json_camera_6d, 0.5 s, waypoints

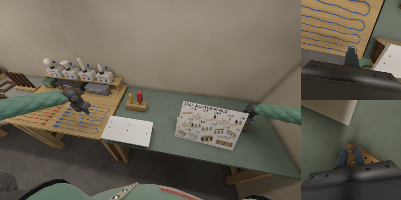R 717 199 931, -1 67 74, -33 -70 63, 22. L -468 95 839, 2 61 79, 98 13 -12, 0. Base. Camera 866, 0 -68 -74
{"right": {"position": [0.717, 0.199, 0.931], "rotation": [-0.942, 0.242, -0.231, -0.334, -0.698, 0.633], "gripper": 0.022}, "left": {"position": [-0.468, 0.095, 0.839], "rotation": [0.177, -0.782, 0.598, 0.984, 0.129, -0.122], "gripper": 0.000}, "base": [0.000, 0.000, 0.000]}

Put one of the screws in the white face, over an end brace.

{"right": {"position": [0.716, 0.199, 0.930], "rotation": [-0.942, 0.242, -0.231, -0.334, -0.699, 0.632], "gripper": 0.000}, "left": {"position": [-0.468, 0.095, 0.838], "rotation": [0.176, -0.783, 0.597, 0.984, 0.128, -0.123], "gripper": 0.000}, "base": [0.000, 0.000, 0.000]}
